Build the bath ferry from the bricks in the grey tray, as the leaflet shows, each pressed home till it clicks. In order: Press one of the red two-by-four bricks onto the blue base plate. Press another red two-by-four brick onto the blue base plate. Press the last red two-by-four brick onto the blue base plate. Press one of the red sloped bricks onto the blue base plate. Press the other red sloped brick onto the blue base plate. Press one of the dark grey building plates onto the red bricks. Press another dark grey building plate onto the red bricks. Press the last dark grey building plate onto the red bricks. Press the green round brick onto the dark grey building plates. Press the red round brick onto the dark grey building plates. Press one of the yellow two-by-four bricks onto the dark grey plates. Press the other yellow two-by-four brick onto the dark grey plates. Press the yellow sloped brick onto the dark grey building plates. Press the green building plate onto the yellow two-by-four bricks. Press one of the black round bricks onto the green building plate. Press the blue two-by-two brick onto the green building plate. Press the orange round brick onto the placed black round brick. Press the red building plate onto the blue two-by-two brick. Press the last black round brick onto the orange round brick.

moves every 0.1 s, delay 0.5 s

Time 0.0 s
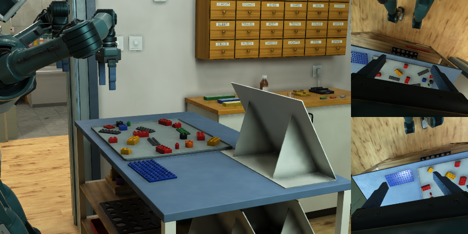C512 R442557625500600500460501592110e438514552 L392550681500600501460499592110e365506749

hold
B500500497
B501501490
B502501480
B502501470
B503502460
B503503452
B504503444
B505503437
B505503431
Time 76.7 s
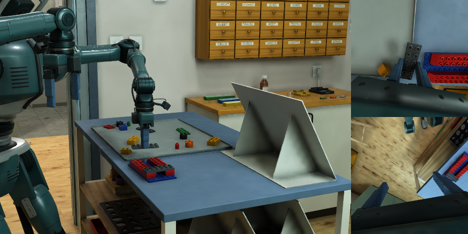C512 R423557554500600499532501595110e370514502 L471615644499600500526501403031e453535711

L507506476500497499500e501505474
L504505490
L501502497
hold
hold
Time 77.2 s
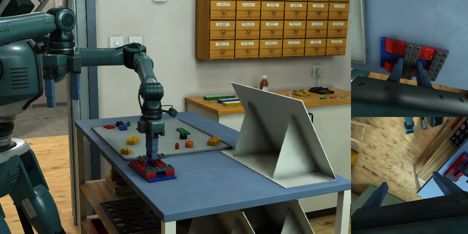C512 R423557554500600499532501595110e370514502 L479615614499600501540501409031e460537682

L499501501
L498502500
L499503500
L500503500
L500503500
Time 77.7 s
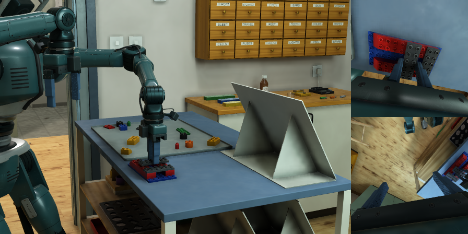C512 R423557554500600499532501595110e370514502 L479617611500600500542500409031e460538679

L500503500
hold
hold
L500507500
L500513500
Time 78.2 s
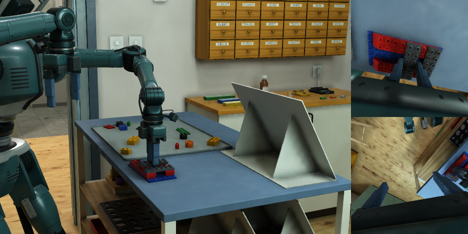C512 R423557554500600499532501595110e370514502 L479618611500600500542500409031e460538679

L500516500
L500519501
L500517501
hold
hold
L500508501
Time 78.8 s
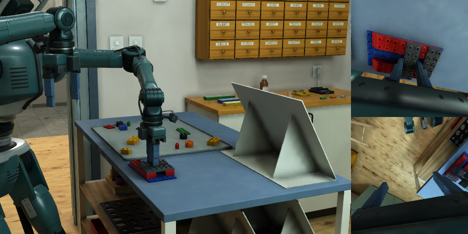C512 R422557554500600499532501595110e370514502 L479619611500600500542500409031e460539679

L500502501500500501510
L500500500500500501507
hold
hold
hold
hold
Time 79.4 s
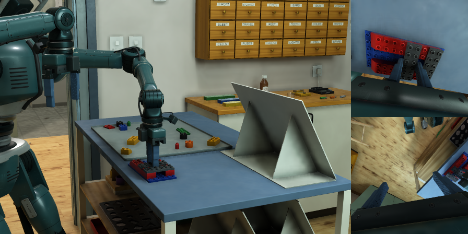C512 R423557554500600499532501595110e370515502 L479620611500600500542500409032e460540679

L500491502
L499482507500500500506
L498481520500503500500
L497485536500507500500
L497489551500511500500
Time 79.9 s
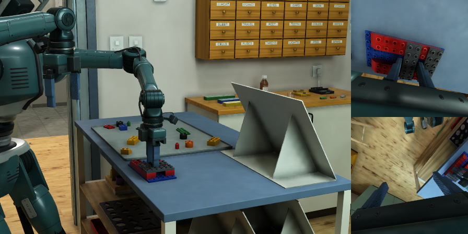C512 R423557554500600499532501595110e370514502 L479619612499600500542500409038e460539679

L496491561500514500500
L494494564501515500500
L494497566501516500500e477494557
L494498566501517500500
L494498565500518500500
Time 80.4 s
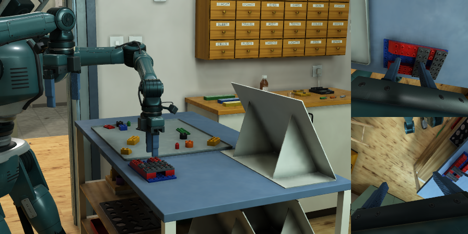C512 R423557554500600499532501595110e370514502 L478611626500600500532500405044e458534695

L494499566500518500500
L494500565501518500500
L494501566501519500500
L494501565501519500500
L494501565501519500500
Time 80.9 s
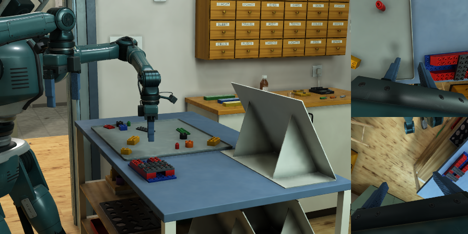C512 R423557554500600499532501595110e370515502 L474609661500600499502499400044e444533727

L494501565501518501500
L493502564501517501500
L493503565501517500500
L493504565500517500500e462511510
L493506563500516500500
